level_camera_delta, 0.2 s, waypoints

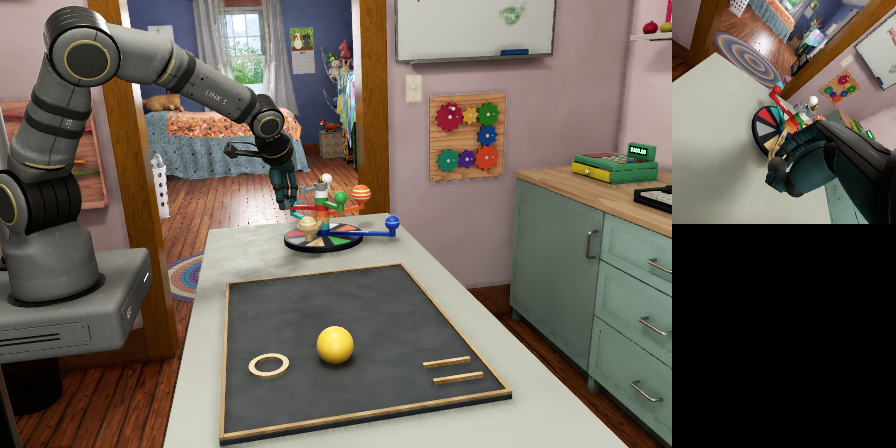R -121 270 1055, 0 100 -1, 26 1 97, 17, tips 13 25 104, 17 55 105, 3 53 105. Base. Camera 421, -1 29 96, 100 5 0

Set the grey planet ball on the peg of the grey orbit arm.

R513476589501503500485t502518494i500488496m501495498 B500500500
